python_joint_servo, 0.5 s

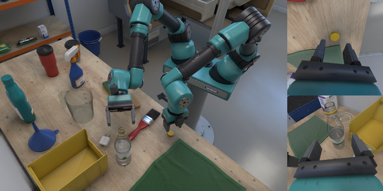R joints -9 46 92 -56 -26 23, 837 -51 158, 71 63 -31, 66 -75 -1, 84. L joints -19 44 89 -23 56 90, 675 101 72, 0 0 -100, -83 55 0, 50. Camera 1229 292 841, -59 -37 -72, -56 83 3
right.servo_j([-0.165, 0.802, 1.608, -0.979, -0.455, 0.402])
right.gripper.move(0.084)
left.servo_j([-0.326, 0.766, 1.559, -0.398, 0.974, 1.565])
left.gripper.move(0.050)

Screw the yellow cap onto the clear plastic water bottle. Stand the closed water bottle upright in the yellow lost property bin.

right.servo_j([-0.189, 0.962, 1.407, -1.018, -0.418, 0.464])
left.servo_j([-0.299, 0.825, 1.606, -0.444, 0.864, 1.602])
